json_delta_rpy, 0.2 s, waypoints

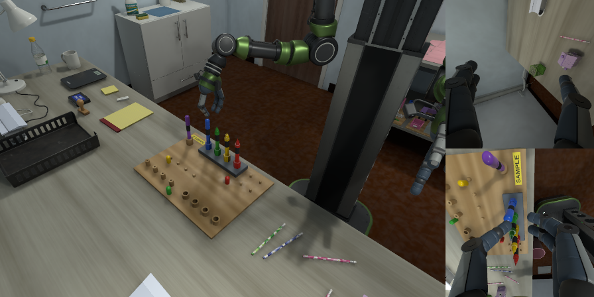R 361 -435 199, 0 1 -100, -99 11 0, 25, tips 0 -22 146, 12 20 146, -12 20 147. L 546 222 406, 86 0 -51, -51 0 -86, 126, tips 0 75 145, 12 -74 147, -12 -74 147. Base. Camera 1047 142 775, -60 -46 -65, -60 80 -1

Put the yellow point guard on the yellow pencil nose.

{"right": {"position": {"x": 15.5, "y": -7.9, "z": 10.5}, "rotation": {"roll": 0.0, "pitch": 0.1, "yaw": 2.0}, "thumb": {"thumb_x": 0.0, "thumb_y": -0.5, "thumb_z": 0.0}, "index": {"index_x": 0.0, "index_y": 0.8, "index_z": 0.0}, "middle": {"middle_x": 0.0, "middle_y": 0.6, "middle_z": -0.1}}, "left": {"position": {"x": -0.3, "y": 0.2, "z": -0.2}}, "base": {"forward": 0.2, "left": 0.0, "turn_left": 0.0}}
